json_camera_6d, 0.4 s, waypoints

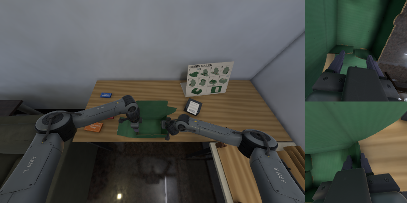R 103 161 804, -7 3 100, 100 -1 7, 28. L -117 180 767, 0 55 84, 2 84 -55, 69. Base. Head 0 57. Camera 828, 0 -54 -84
{"right": {"position": [0.103, 0.161, 0.804], "rotation": [-0.008, -0.999, 0.032, 0.997, -0.006, 0.074], "gripper": 0.028}, "left": {"position": [-0.117, 0.180, 0.767], "rotation": [1.000, -0.017, 0.010, 0.020, 0.837, -0.546], "gripper": 0.069}, "base": [0.000, 0.000, 0.000], "head": [0.001, 1.000]}

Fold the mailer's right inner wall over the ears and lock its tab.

{"right": {"position": [0.109, 0.175, 0.818], "rotation": [-0.010, -0.999, 0.048, 1.000, -0.010, 0.006], "gripper": 0.013}, "left": {"position": [-0.118, 0.185, 0.774], "rotation": [1.000, -0.022, 0.009, 0.023, 0.841, -0.540], "gripper": 0.069}, "base": [0.000, 0.000, 0.000], "head": [0.004, 0.999]}
